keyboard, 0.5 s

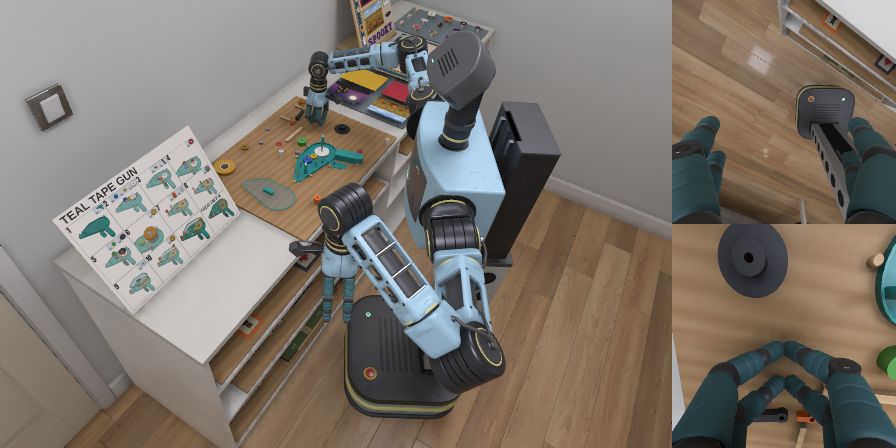R -11 1030 1412, -1 100 1, -40 0 -92, 0, tips 18 -6 131, 19 6 131, -19 7 130, -19 -6 131. L 46 767 519, 0 100 0, 2 0 100, 112, tips 19 66 131, 19 -66 131, -19 -66 131, -19 66 131. Base. Camera 1064, 4 75 66, 100 -6 0

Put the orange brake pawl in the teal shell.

R> a70 r30 w11 i4 e5 j9 z23 thumb 0 -15 1 index 0 16 2 middle 0 13 2 ring 0 -13 2
